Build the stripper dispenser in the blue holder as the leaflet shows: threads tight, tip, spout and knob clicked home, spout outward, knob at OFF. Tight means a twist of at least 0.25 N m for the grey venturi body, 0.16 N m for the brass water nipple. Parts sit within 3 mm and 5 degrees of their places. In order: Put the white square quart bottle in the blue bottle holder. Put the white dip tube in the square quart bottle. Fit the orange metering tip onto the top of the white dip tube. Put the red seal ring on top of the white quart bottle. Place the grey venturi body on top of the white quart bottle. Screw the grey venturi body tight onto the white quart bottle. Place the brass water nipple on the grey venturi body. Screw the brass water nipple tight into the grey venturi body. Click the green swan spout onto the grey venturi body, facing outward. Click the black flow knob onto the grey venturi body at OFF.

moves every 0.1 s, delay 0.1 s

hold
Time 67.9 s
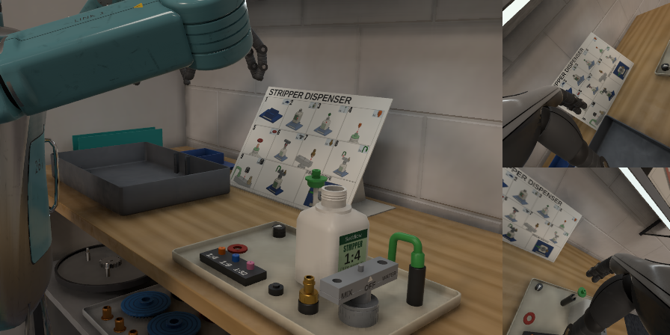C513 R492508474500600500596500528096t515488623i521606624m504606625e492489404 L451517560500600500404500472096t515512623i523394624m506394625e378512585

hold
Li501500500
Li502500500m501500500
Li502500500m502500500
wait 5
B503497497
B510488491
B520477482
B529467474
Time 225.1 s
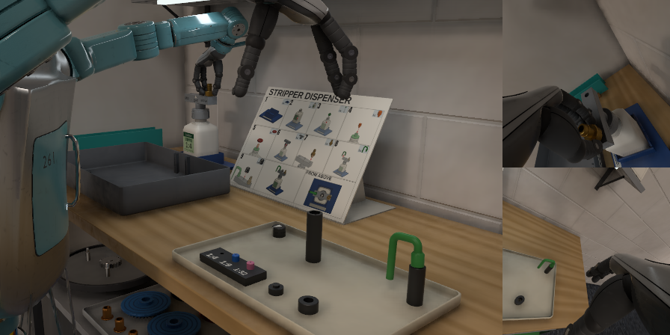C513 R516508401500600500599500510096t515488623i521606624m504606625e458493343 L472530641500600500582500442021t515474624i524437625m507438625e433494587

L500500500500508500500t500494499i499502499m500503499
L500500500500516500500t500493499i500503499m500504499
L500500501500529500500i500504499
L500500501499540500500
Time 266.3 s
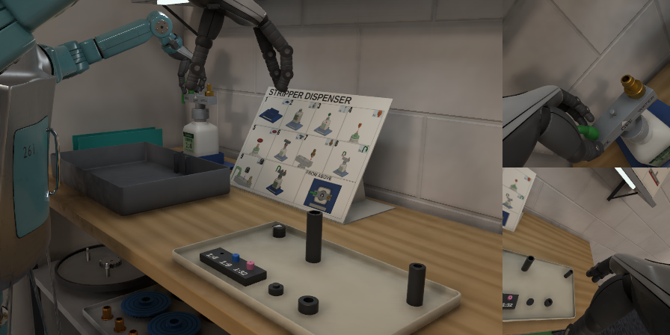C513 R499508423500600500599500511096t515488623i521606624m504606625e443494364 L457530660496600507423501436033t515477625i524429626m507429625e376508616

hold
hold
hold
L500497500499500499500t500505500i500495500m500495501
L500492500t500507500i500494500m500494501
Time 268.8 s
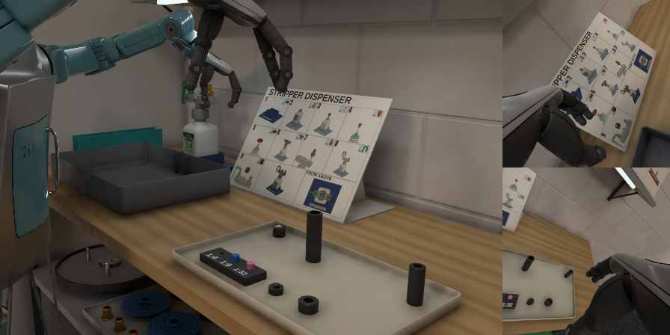C513 R499508423500600500599500511096t515488623i521606624m504606625e443494364 L486536584499600501401499488046t515484625i524423626m507423626e399505615

L520523446499512500500
L520522447500512499500
L520523446500512499500
L520524446499511500500
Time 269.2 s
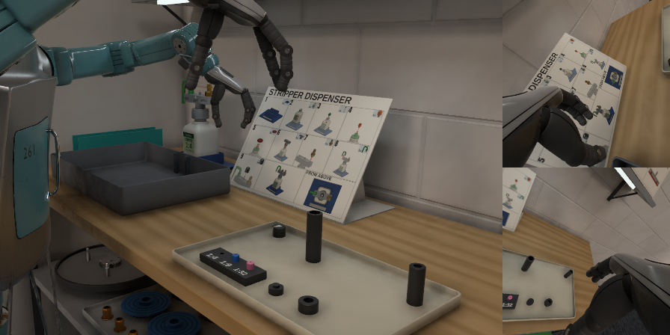C513 R499508423500600500599500511096t515488623i521606624m504606625e443494364 L493544564499600500400499503046t515484625i524423626m507423626e411506612

L520524447499511500500e538506479
L520523447500512500500e537506476
L520522447500512499500e537508472
L520523446500512499500e535510470
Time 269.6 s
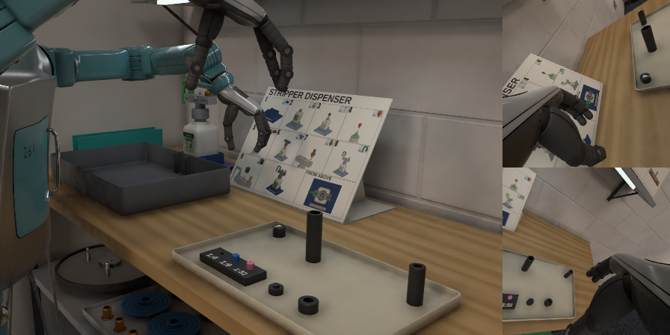C513 R499508423500600500599500511096t515488623i521606624m504606625e443494364 L503555539499600500403499522046t515484625i524423626m507423626e431510599

L520523447500511499500
L520523447499511500500
L520523447499512500500
L519523448500512499500
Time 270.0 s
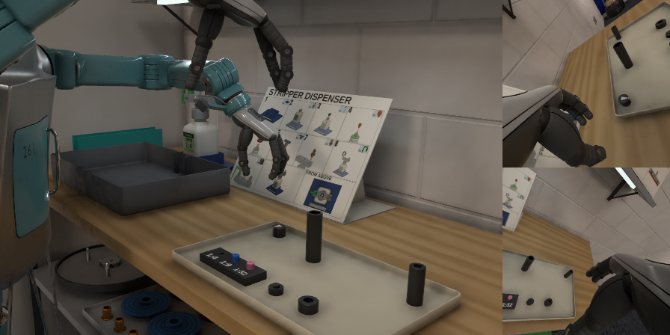C513 R499508423500600500599500511096t515488623i521606624m504606625e443494364 L511565516498600500408498539046t515484625i524423626m507423626e445516584

L517520454500510499500e521509462
L515516461500508499500
L512511473500506499500
L507508483499504499500
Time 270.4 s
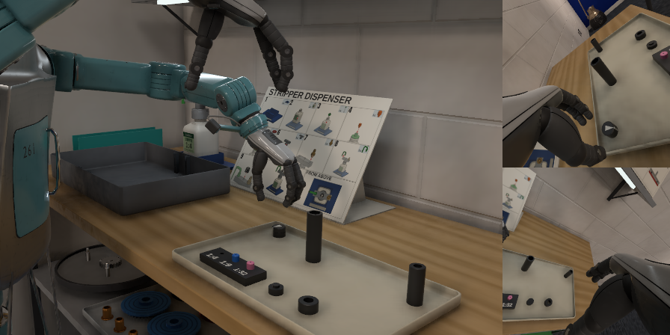C513 R499508423500600500599500511096t515488623i521606624m504606625e443494364 L517572499499600501413499550046t515484625i524423626m507423626e453519569

L504504492
hold
hold
hold
L500505500t500496500i500503500m500503500
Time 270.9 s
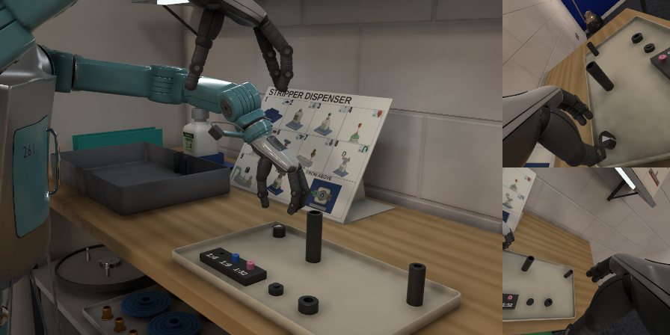C513 R499508423500600500599500511096t515488623i521606624m504606625e443494364 L519573497500600500414500551046t515484625i524423626m507423626e453520567

L500510500t500495499i500502499m499503499
L500518500t501489498i499505499m499506498
L500523500t500497500i500501500m500502500
L500522500t501493499i500504500m500504499
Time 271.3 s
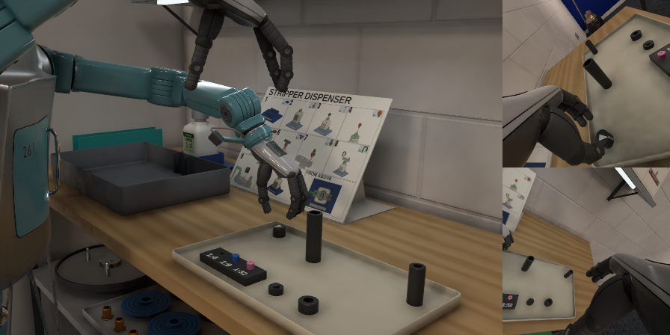C513 R499508423500600500599500511096t515488623i521606624m504606625e443494364 L518579497499600500414500551034t515476624i523427625m506428624e453524566

L500518500t500504501i500500501m500498501
L500512500
L500507500
hold
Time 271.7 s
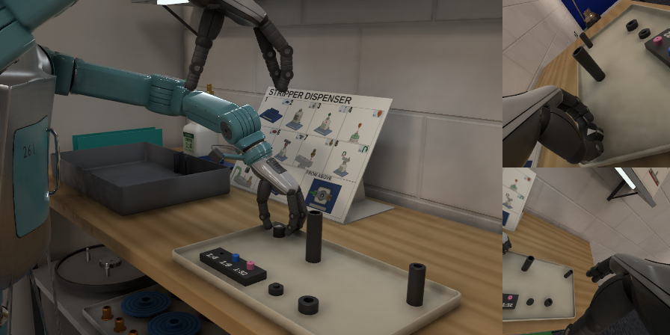C513 R499508423500600500599500511096t515488623i521606624m504606625e443494364 L519585497499600500414500551037t515478624i523427626m506427625e452527566

hold
hold
Lt500494500i500506500m500505500
hold
Lt500494500i500507500m500506500
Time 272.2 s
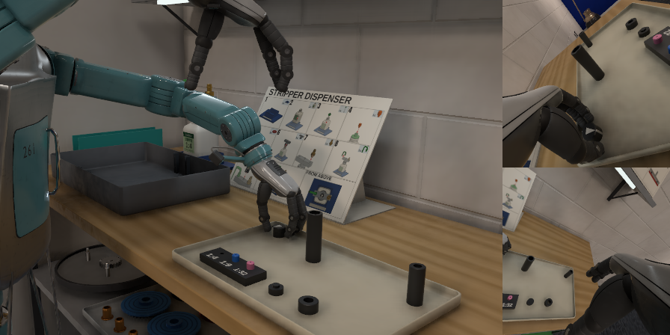C513 R499508423500600500599500511096t515488623i521606624m504606625e443494364 L519586497500600500414500551032t515477625i523430626m506429626e452527566

Lt500495500i500507500m500506500
Lt500495500i500507500m500506500
Lt499500500i500502500m500506500
Lt500495499i500504499m500502499
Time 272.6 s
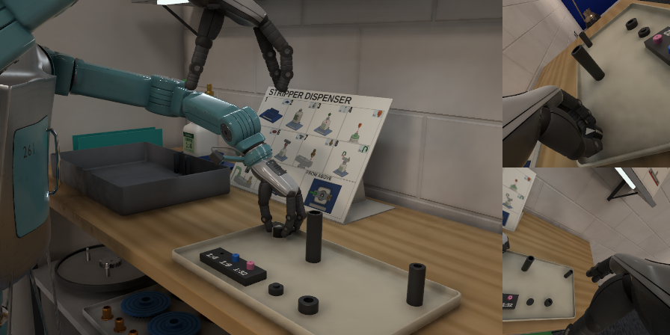C513 R499508423500600500599500511096t515488623i521606624m504606625e443494364 L519586497500600500414500551023t515474625i524436626m506436626e452527566

Lt501487496i499507497m500504497
L500499500t502479493i499510496m500507496
L500497500t502478493i498511496m500508496
L500492500t502480494
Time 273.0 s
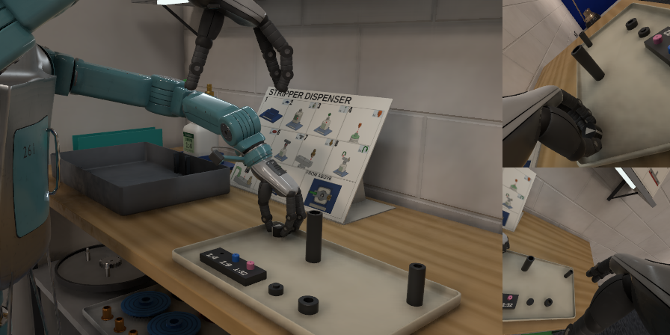C513 R499508423500600500599500511096t515488623i521606624m504606625e443494364 L519585497500600500414500551020t515471624i524437625m506436625e452527566

L500486500e502489502
L500485500
L500487500
L500492500
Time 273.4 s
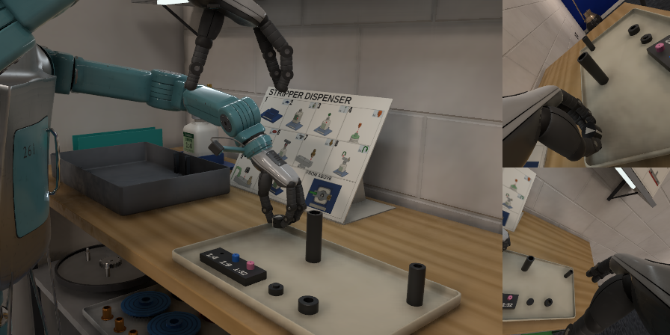C513 R499508423500600500599500511096t515488623i521606624m504606625e443494364 L519580497500600500414500551020t515471624i524437625m507436625e453523567

hold
hold
hold
L497497506
L493494514
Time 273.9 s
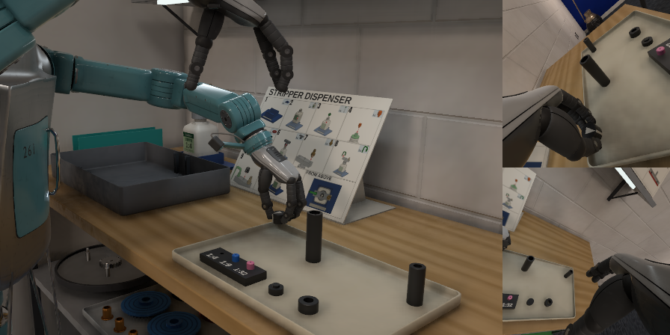C513 R499508423500600500599500511096t515488623i521606624m504606625e443494364 L518579497500600500414500551020t515471624i524437625m507436625e453522568

L487490525500499500500
L482486534500498500500
L478482544500498500500t503480494
L475480550500498500500e471486546
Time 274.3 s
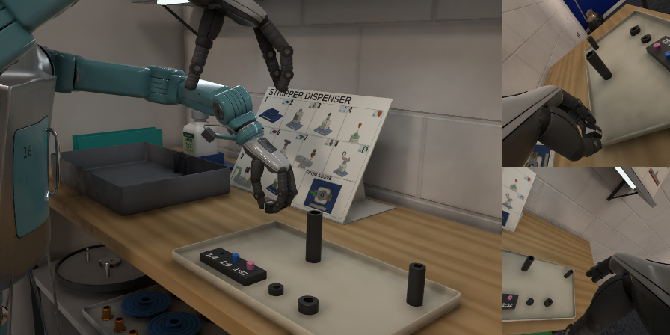C513 R499508423500600500599500511096t515488623i521606624m504606625e443494364 L512574509500600500413500549020t515471624i524437625m507436625e446520582

L473479553500498501500e466484546
L472478553500497501500
L472479553
L472478553501498501500
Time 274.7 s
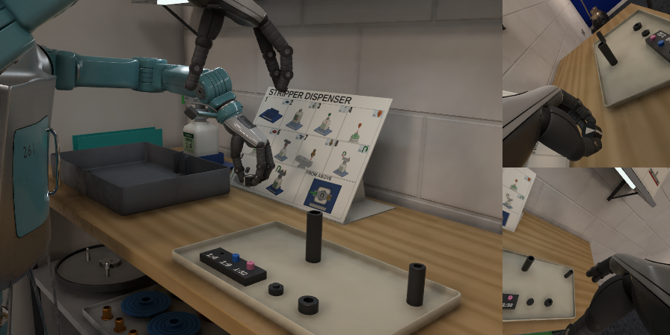C513 R499508423500600500599500511096t515488623i521606624m504606625e443494364 L502566528501600500412501547020t515471624i524437625m507436624e434515596

L472478553501498501500
L472478554500497501500
L472478554500497501500
L472479554500498501500
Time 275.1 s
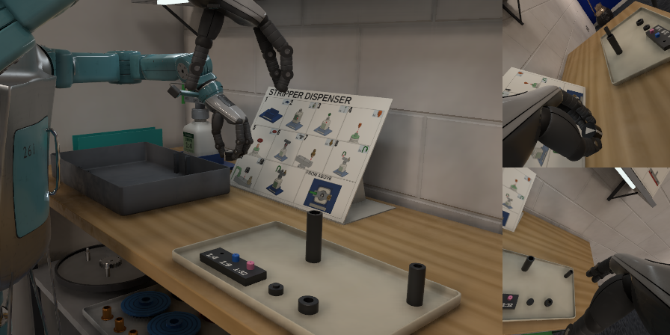C513 R499508423500600500599500511096t515488623i521606624m504606625e443494364 L489556553500600500410500543020t515472624i524437625m507436624e409511612

L472478553500498501500
L473478553500498501500
L473478554500498500500
L473478554500497500500
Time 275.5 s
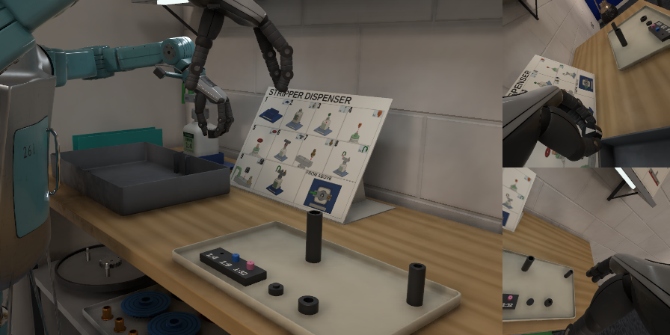C513 R499508423500600500599500511096t515488623i521606624m504606625e443494364 L477547576500600500408500540020t515472624i524437625m507436624e388509617

L472478554500497501500
L473478553500497501500
L473478553
L473478553501498500500e479502499
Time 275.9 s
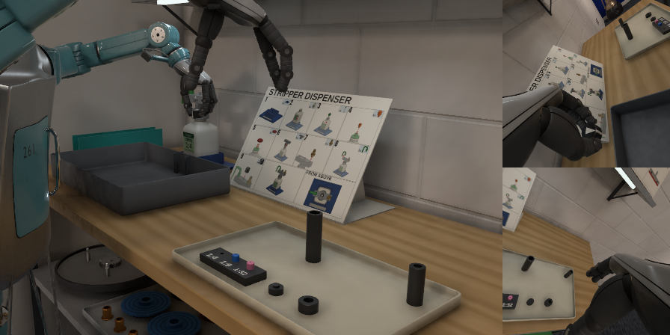C513 R499508423500600500599500511096t515488623i521606624m504606625e443494364 L467538595500600500407500537020t515472624i524437625m507436624e377508616

L472479553501497501500e485504498
L473480551500497501500t504480494m499507498
L478483542
L485487532
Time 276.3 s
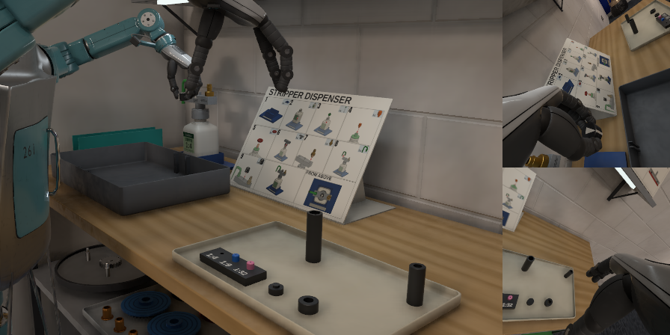C513 R499508423500600500599500511096t515488623i521606624m504606625e443494364 L454528620500600499406500533020t516471624i524437625m506436625e369509615

L490490527501498500500
L492491526
L497492527500499499500
L503494526499499497500
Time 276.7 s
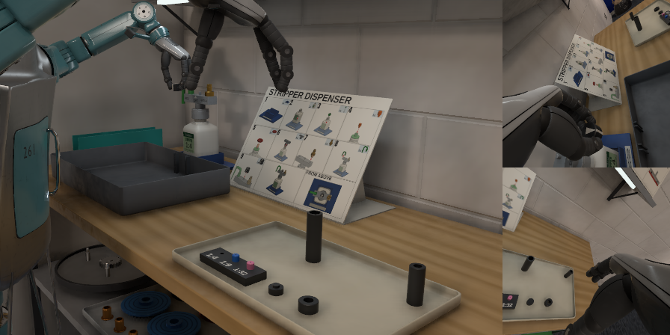C513 R499508423500600500599500511096t515488623i521606624m504606625e443494364 L449524632501600500405501532020t516472624i524437625m506437625e371508616

L509497524499499495500
L513499522499499493500
L516501520498500493500t502479494
L519502519498500493500
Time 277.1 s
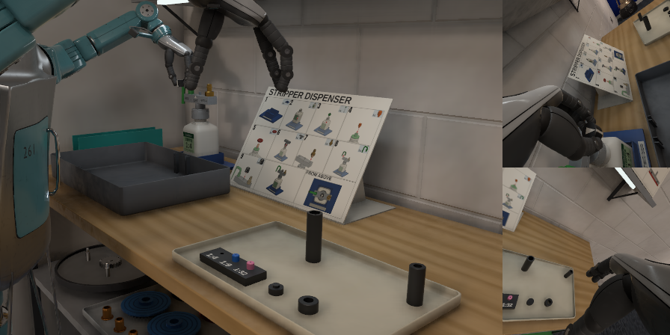C513 R499508423500600500599500511096t515488623i521606624m504606625e443494364 L453523642509600497405509531020t516472624i524437625m506437625e377507616

L521502518499500494500
L520502516499500495500
L516501513
L511500509
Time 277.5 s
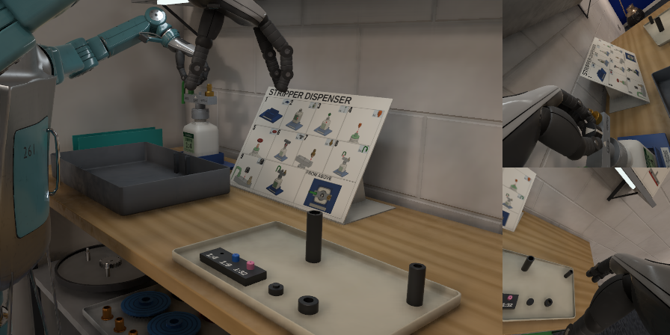C513 R499508423500600500599500511096t515488623i521606624m504606625e443494364 L462524649517598494407518531020t516471625i524437626m506437625e386506617

L505500505t501480493
hold
L500500500
hold
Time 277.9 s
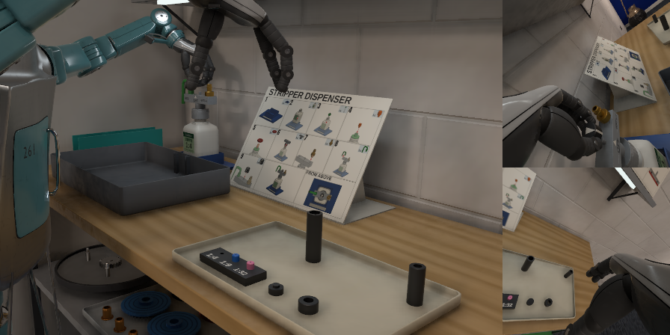C513 R499508423500600500599500511096t515488623i521606624m504606625e443494364 L464524651517598495406518531020t515471624i524437626m506436625e389505616

hold
L500501500500499499500
L499501500
L499502501500498499500
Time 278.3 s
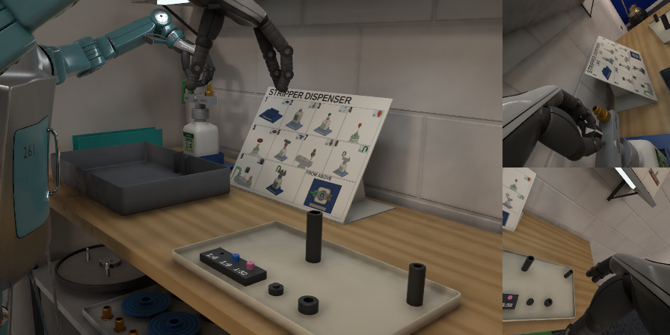C513 R499508423500600500599500511096t515488623i521606624m504606625e443494364 L464524650518598495406518530020t515471624i524437626m506436625e388506616

L499503501500497500500
L499504500500497501500
L500504500500498501500
L502505500500498504500
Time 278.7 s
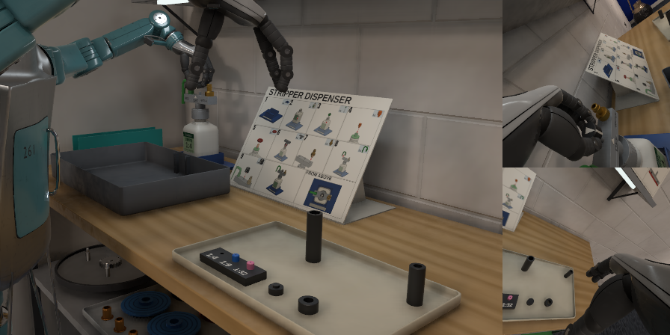C513 R499508423500600500599500511096t515488623i521606624m504606625e443494364 L464525651517598496405518526020t515471624i524437626m506436625e385506617

L503506500501499507500
L503506499502499508500
L502506499503499507500
L501506500502500505500
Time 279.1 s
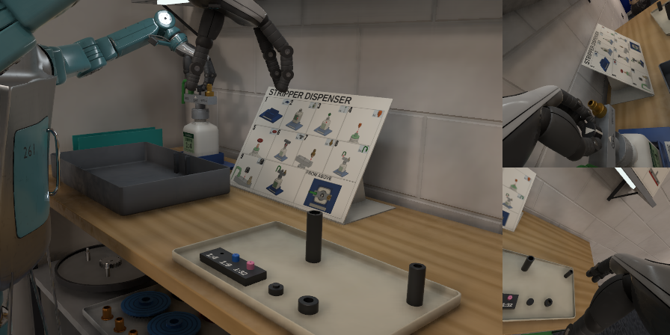C513 R499508423500600500599500511096t515488623i521606624m504606625e443494364 L464528651508600498404509525020t515471624i524437626m506436625e389506616

L500508500
L500510501
L500511501
L500511502
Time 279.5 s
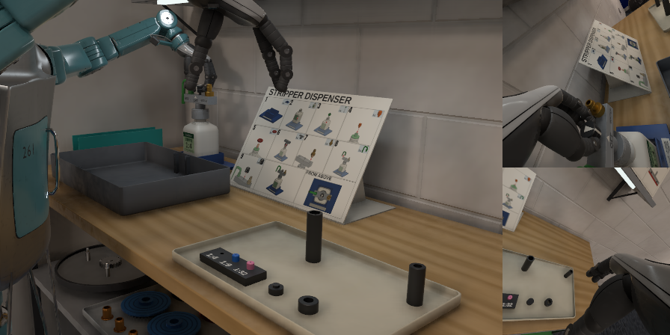C513 R499508422500600500599500511096t515488623i521606624m504606625e443494364 L464528650506600499403506525019t514470624i524436626m506436625e390506616

L500511502
Lt503484496m500506498
Lt504483495m500507497
Lt504482494i498513496
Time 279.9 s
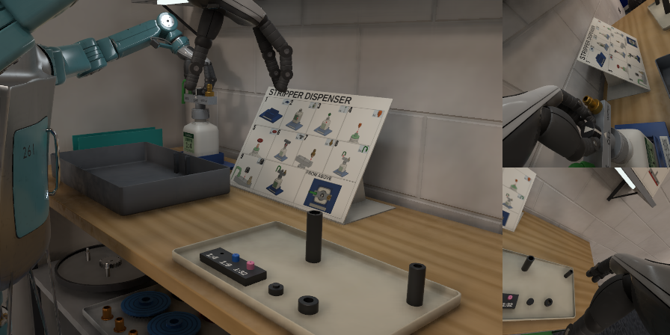C513 R499508422500600500599500511096t515488623i521606624m504606625e443494364 L464531651505600499403505525019t514470624i524436626m506436625e389506616

Lm500508496
hold
L501502500
L501499500
L500496500
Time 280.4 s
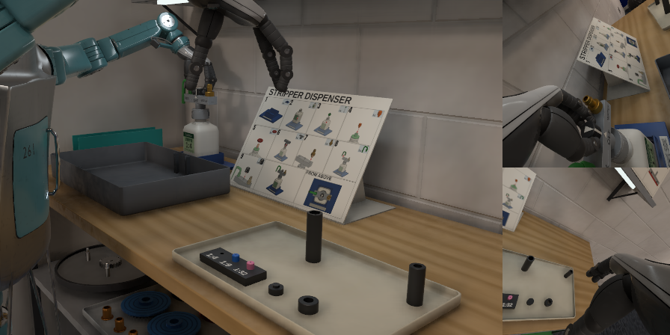C513 R499508423500600500599500511096t515488623i521606624m504606625e443494364 L464530651505600499403505525019t515470623i524436626m506436625e390506616

L500493500
L500492500
hold
hold
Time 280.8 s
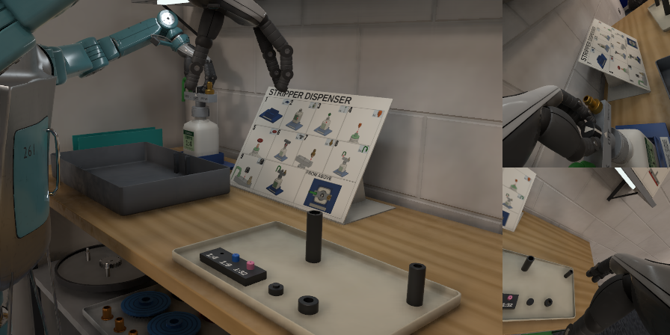C513 R499508423500600500599500511096t515488623i521606624m504606625e443494364 L464529651505600499403505525019t515470623i524436626m506436625e390506616

hold
L500501500
L500502500
L500503500
L500503500
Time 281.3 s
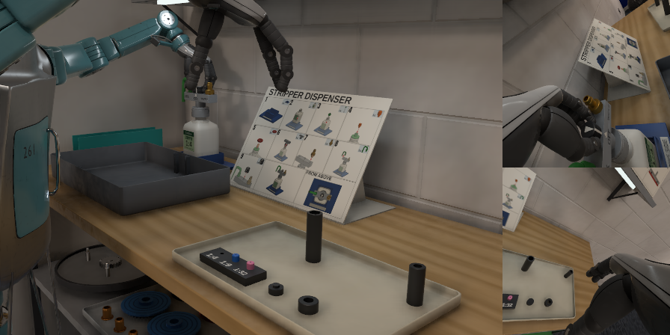C513 R499508423500600500599500511096t515488623i521606624m504606625e443494364 L464529651505600499403505525019t515470623i524436626m506436625e390506616

L500502500
hold
L500498500
hold
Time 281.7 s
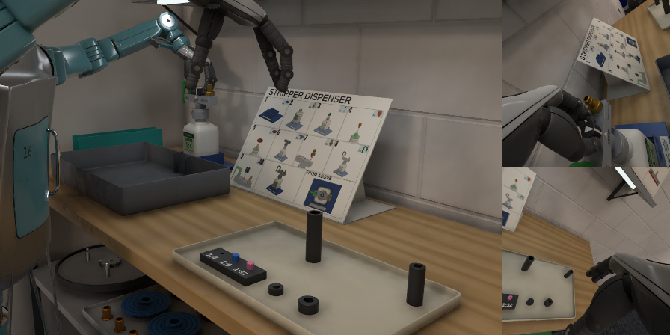C513 R499508423500600500599500511096t515488623i521606624m504606625e443494364 L464530651505600499403505525019t515470623i524436626m506436625e390506616

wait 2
L500500500t503486496i498510497m500506497
Lt501495499i499503499m500502499
Lt500501500i500499500m500499500
Lt500501500i500499500m500499500
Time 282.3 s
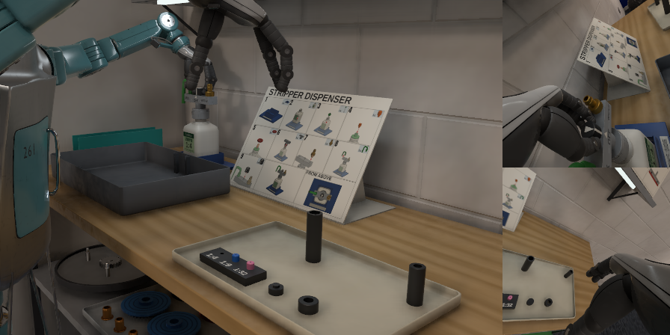C513 R499508423500600500599500511096t515488623i521606624m504606625e443494364 L464530651505600499403505525020t515471624i524436626m506436625e390506616

Lt500501500i500498500m500498500
Lt500502500i500498500m500498500
Lt500505500i500493500m500494500
Lt501507500
Lt501506500
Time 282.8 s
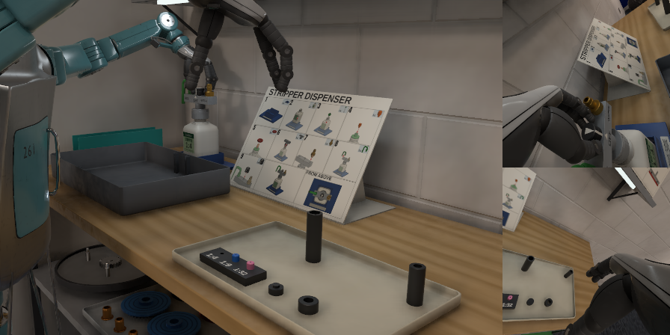C513 R499508423500600500599500511096t515488623i521606624m504606625e443494364 L464530651505600499403505525031t515476624i524430626m506430626e389506616

Lt500502501
hold
Lt500499500
Lm501499500
L500499500
hold
L500498500
